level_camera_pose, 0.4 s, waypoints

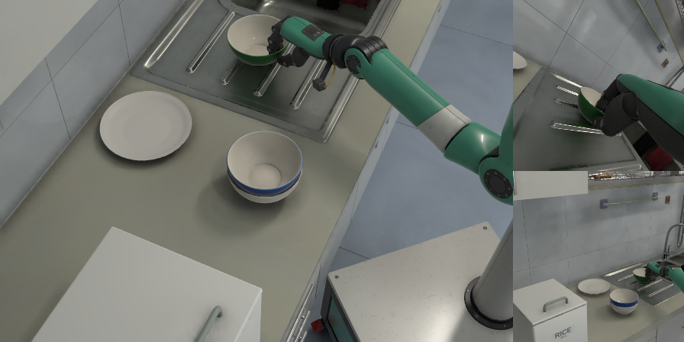R 65 1121 1193, -34 86 38, -58 -51 64, 4, tips 21 46 152, 29 69 155, 6 71 155. Camera 1175, 1 79 61, 100 -1 0
R516780548466586538442449564004t500500500i500500500m500500500

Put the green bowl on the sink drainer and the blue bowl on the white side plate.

R516781548466586538442449564000t503527489i500479490m501488495
